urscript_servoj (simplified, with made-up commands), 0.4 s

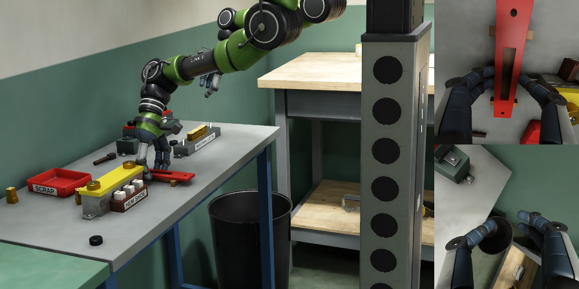R joints 16 1 86 26 -88 25, 542 -297 111, 56 -9 -82, 50 -75 43, 37, tips 0 -28 145, 12 27 147, -12 26 146. L joints -6 -2 76 -40 -81 -75, 422 253 24, 0 0 -100, 1 100 0, 37, tips 0 27 145, 12 -27 147, -12 -27 147. Torso joints 833. Base. Camera -350 1433 519, 43 -85 -30, -90 -43 -6
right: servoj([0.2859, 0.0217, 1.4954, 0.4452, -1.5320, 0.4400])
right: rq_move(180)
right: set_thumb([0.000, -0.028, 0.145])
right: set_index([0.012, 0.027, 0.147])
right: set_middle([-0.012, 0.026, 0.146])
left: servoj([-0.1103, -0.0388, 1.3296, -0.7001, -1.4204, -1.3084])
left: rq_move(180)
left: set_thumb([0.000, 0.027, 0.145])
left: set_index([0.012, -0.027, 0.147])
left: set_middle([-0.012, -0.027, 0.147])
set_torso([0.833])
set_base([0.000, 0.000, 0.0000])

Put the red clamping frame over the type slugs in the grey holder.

right: servoj([0.2860, 0.0215, 1.4963, 0.4452, -1.5325, 0.4401])
right: set_thumb([0.000, -0.028, 0.146])
left: servoj([-0.1445, -0.0654, 1.3852, -0.7164, -1.3999, -1.3553])
left: rq_move(214)
left: set_thumb([0.000, 0.015, 0.142])
left: set_index([0.012, -0.017, 0.144])
left: set_middle([-0.012, -0.016, 0.144])
set_base([0.000, 0.000, 0.0002])
